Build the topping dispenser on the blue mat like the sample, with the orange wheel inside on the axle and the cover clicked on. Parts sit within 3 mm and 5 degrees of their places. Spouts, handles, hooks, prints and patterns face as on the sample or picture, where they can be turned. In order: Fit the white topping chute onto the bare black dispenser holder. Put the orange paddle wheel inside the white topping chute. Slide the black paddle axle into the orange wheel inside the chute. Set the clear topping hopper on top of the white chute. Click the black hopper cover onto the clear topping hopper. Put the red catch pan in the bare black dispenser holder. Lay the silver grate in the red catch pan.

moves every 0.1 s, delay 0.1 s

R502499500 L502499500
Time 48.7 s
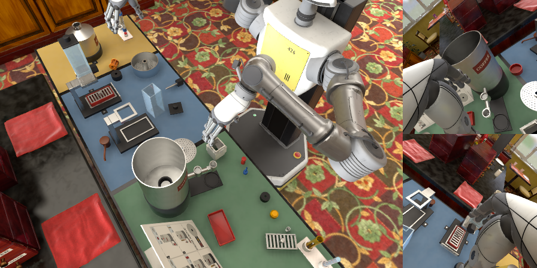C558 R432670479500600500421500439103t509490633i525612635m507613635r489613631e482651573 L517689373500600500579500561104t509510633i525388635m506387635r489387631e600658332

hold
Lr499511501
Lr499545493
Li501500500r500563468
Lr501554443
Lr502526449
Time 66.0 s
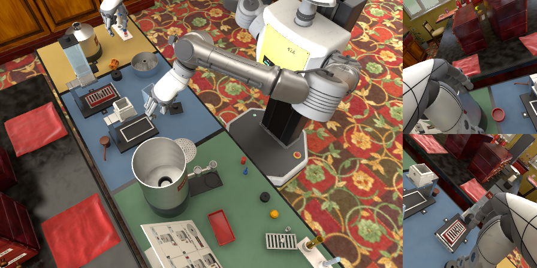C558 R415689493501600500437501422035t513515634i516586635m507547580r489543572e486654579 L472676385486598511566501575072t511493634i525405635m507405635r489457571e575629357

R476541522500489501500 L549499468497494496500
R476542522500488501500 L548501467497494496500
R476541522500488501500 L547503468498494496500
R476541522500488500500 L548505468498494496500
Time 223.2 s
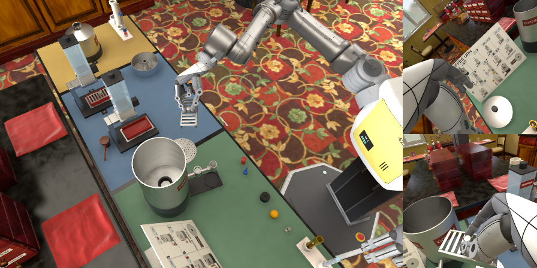C558 R489682390502575434400507505001t517539633i517564634m507548568r489546560e575657487 L600657279500600500593500536077t511495634i526403636m507402635r489457571e681635228

R476525534500516500500t501517494e502508505
R478529533500515500500t501517494e501512505
R480531532500515500500t501517494e499513503
R481533531500516500500t501517494
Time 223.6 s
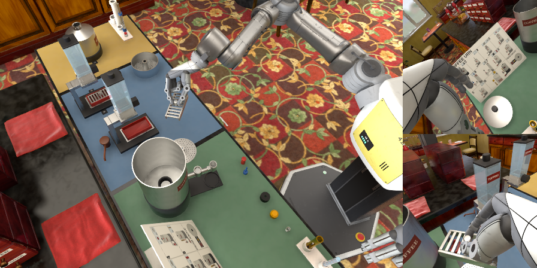C558 R478693404488575435404508527001t517539633i517564634m507548568r489546560e576661490 L600657279500600500593501536077t511495634i526403636m507402635r489457571e681635228

R483534530500516500500t501517494
R483536528500515499500t501517494
R483537527500516499500t501517494
R482538526500516500500t501517494
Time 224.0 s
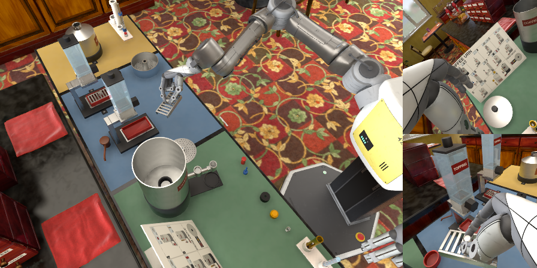C558 R469708417475575439413510548001t517539633i517564634m507548568r489546560e575667491 L600657279500600500593501536077t511495634i526403636m507402635r489457571e681635229

R480538523500515500500t501517494
R477538521500516500500t500517494e484522486
R474538516500516500500t500517494e480524480
R470537510500515500500t500517494e477526474
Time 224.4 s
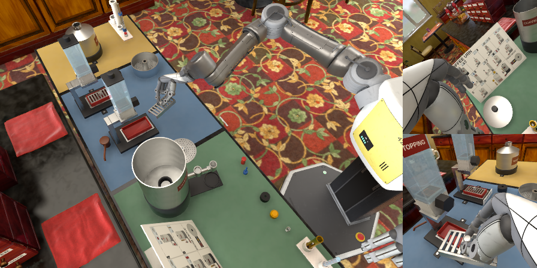C558 R459725428463575446426511566001t517539633i517564634m507548568r489546560e571676488 L600657280500600500593501536077t511495634i526403636m507402635r489457571e681635229

R466535502500514500500t500517494e472529465
R462530493500513500500t500517494e470529455
R462522482500509500500t500517494e470524448
R465514476t500517494i503483494
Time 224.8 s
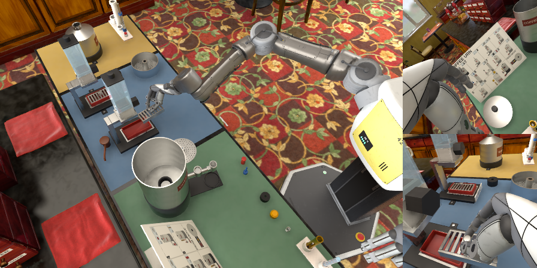C558 R444741430453576454441512580001t517539633i517564634m507548568r489546560e561687475 L600657279500600500593501536077t511495634i526403636m507402635r489457571e681635229

R473509478501501501500t500517493
R481506484t500517493
R490502491t500517494
Rt500517494i502482493
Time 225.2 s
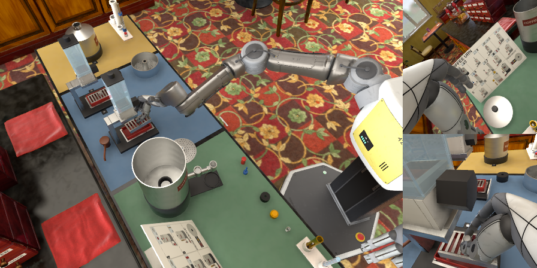C558 R432747422452576456443512582001t517539633i518564635m507548568r489546560e553694457 L600657279500600500593500536077t511495634i526403636m507402635r489457571e681635228

Rt500517494
Rt500517494
Rt500517494
Rt500517494
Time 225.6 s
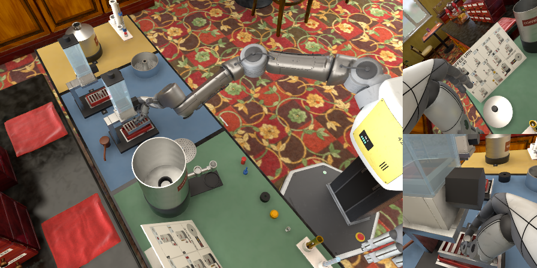C558 R431747421452576456443511582001t517539633i517564634m507548567r489546560e553694455 L600657279500600500593501536077t511495634i526403636m507402635r489457571e681635228

R501499499t500517494
R502499498t500518494
Rt500518494
Rt500518494
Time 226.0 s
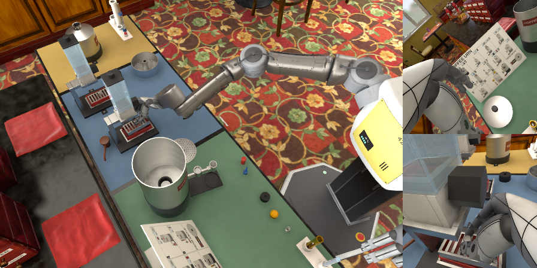C558 R431747420452576456443511582001t517539633i517564634m507548567r489546560e552695455 L600657279500600500593500536077t511495634i526403636m507402635r489457571e681635228

Rt500517493
Rt500517493
R501499501t500517493
R500500501501500502500t500517494
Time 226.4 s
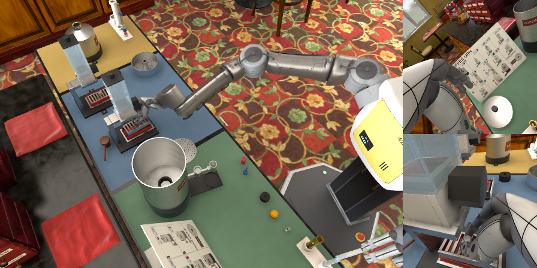C558 R431747420452576456443511582001t517539633i517564634m507548567r489546560e552695455 L600657279500600500593500536077t511495634i526403636m507402635r489457571e681635228

R499502500t500517494
R499504500501500501500t500517494
R498504501t500517494
R498503501t500517494
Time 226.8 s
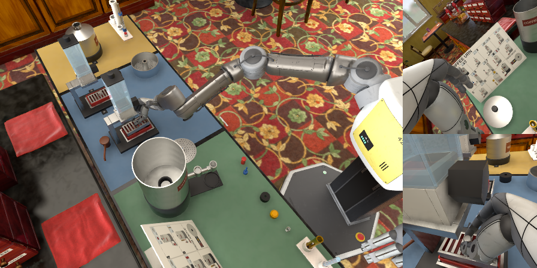C558 R430749420450576457443509582001t517538633i517564634m507548567r489546560e552696454 L600657279500600500593500536077t511495634i526403636m507402635r489457571e681635228

R500504500501500502500t500517494
R503505500503500506500t500518494
R505506499504500507500t500518494
R506507498503500505500t500518494
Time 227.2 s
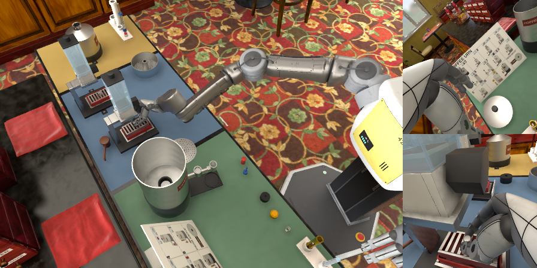C558 R429751421447574459443504582001t517538633i517564634m507548567r489546560e553698454 L600657279500600500593500536077t511495634i526403636m507402635r489457571e681635228

R505507499501500503500t500517494
R502505499t500517493
R501503500t500517493
Rt500517494
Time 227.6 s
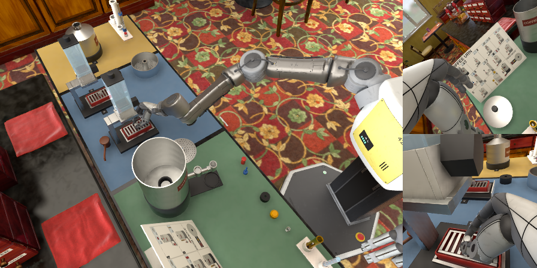C558 R430754420444573461443500582001t517538633i517564634m507548567r489546560e554701455 L600657279500600500593500536077t511495634i526403636m507402635r489457571e681635228

Rt500517494
Rt500518494
Rt500518494
Rt500518493
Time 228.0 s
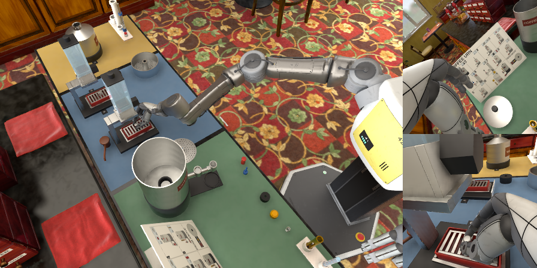C558 R430754420444573461443500582001t517538633i517563634m507548567r489546560e554702455 L600657279500600500593500536077t511495634i526403636m507402635r489457571e681635228

Rt500518493
R501499501t500518493
Rt499517494
R502499501t499517494
Rt499517494
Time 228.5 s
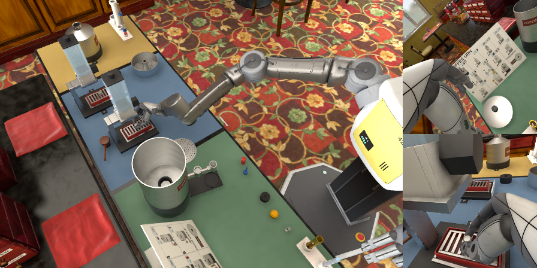C558 R430754420444573461443500582001t517538633i517564634m507548567r489546560e554702455 L600657279500600500593500536077t511495634i526403636m507402635r489457571e681635228

Rt499518494
Rt499513495i502487495
R501499500t500505499i501496499
Rt500499500i500501500
hold
Ri500501500
Rt500499500
Rt500497500i500503500
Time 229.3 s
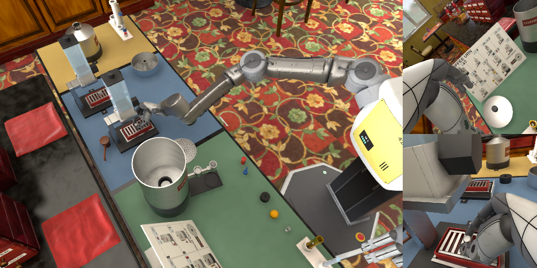C558 R430754420444573461443500582004t516536634i517566635m507548567r489546560e554702455 L600657279500600500593500536077t511495634i526403636m507402635r489457571e681635228

Rt499496500i499503500
Rm500500501r500500501
Rt499497500m500500502r500498505
R503497501i500502500m500499508r500499506e498496499
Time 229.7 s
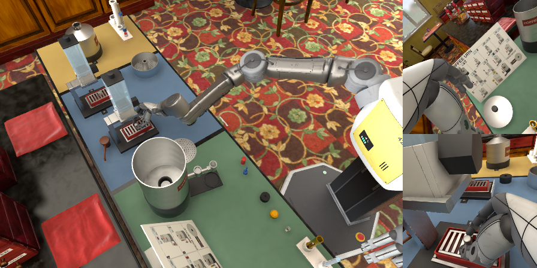C558 R430754420444573461443500582010t516533634i516569635m507548568r489546561e554702455 L600657279500600500593500536077t511495634i526403636m507402635r489457571e681635228

R510487506m500499506r500499506
R519476512t500499500m500497506r500499506
R529471520m499500506
R538473523i500500501r500499503e521477546
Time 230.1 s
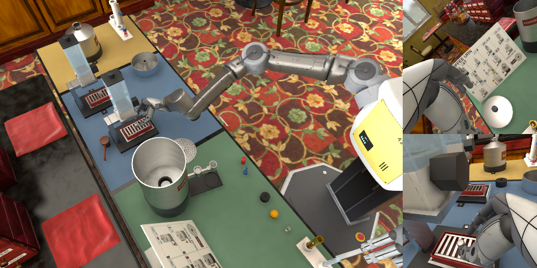C558 R435748423443573461443500582011t515531634i517571635m507546575r489544569e555697462 L600657279500600500593500536077t511495634i526403636m507402635r489457571e681635228

R543474520e523476544
R545473513m500501502r500500501e522478538
R543473504m500500501e520478530
R539475498
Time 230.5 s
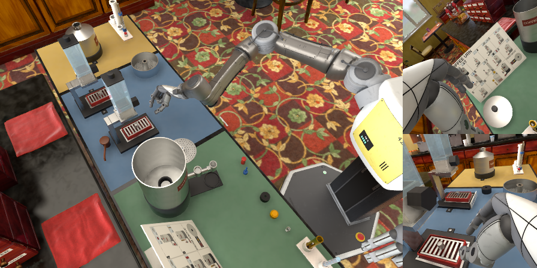C558 R453737431443572461443500582012t515531634i517571636m507547580r489543571e565688481 L600657280500600500593500536077t511495634i526403636m507402635r489457571e681635228

R531479495
R523485496
R513491497
R505496499
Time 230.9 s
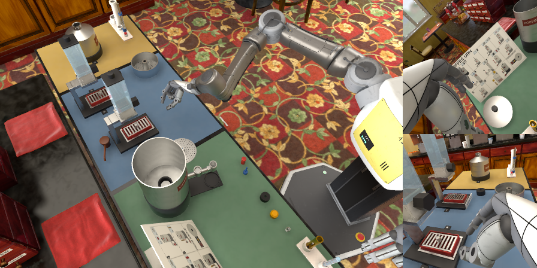C558 R465730429443573461443500582012t515531634i517571636m507547580r489544571e571681488 L600657279500600500593500536077t511495634i526403636m507402635r489457571e681634228

hold
hold
hold
hold
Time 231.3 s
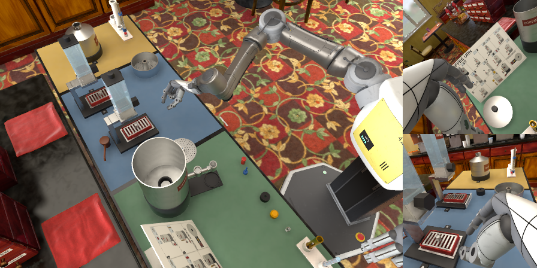C558 R465730429444573461443500582012t515531634i517571636m507547580r489544571e572681489 L600657279500600500593500536077t511495634i526403636m507402635r489457571e681634228

hold
hold
hold
hold
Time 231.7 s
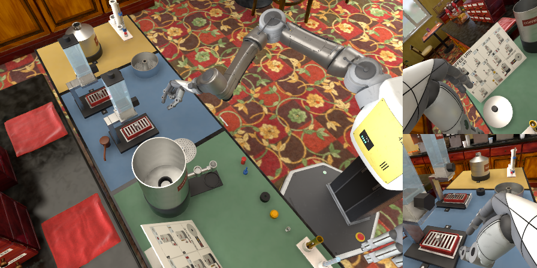C558 R465729429444573461443500582012t515531634i517571636m507547580r489544571e572681489 L600657279500600500593500536077t511495634i526403636m507402635r489457571e681634228

hold
hold
hold
hold
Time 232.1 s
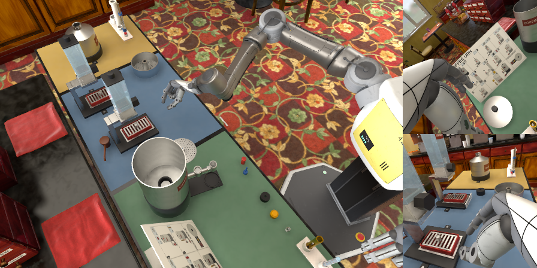C558 R465729429444573461443500582012t515531634i517571636m507547580r489544571e572681489 L600657279500600500593500536077t511495634i526403636m507402635r489457571e681634228

done
